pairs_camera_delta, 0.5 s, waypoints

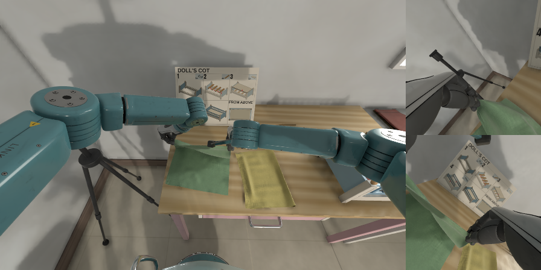R 106 49 621, -1 66 75, 14 -74 65, 0, tips 18 46 125, 23 54 127, 5 46 124. L -122 23 643, 0 62 79, 97 18 -14, 0, tips 16 -48 124, 23 -54 127, 5 -44 123. Base. Head 0 49. Camera 1420, 0 -66 -75

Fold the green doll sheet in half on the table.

R: position x=-5 y=+50 z=-6 rotation rx=-0.2 ry=+0.1 rz=-0.1 thumb thumb_x=+1 thumb_y=+31 thumb_z=-15 index index_x=-4 index_y=-23 index_z=-11 middle middle_x=+0 middle_y=-8 middle_z=-5 | L: position x=-6 y=+50 z=-5 rotation rx=-2.9 ry=-0.1 rz=-0.3 thumb thumb_x=+4 thumb_y=-36 thumb_z=-20 index index_x=-4 index_y=+27 index_z=-14 middle middle_x=+0 middle_y=+8 middle_z=-5
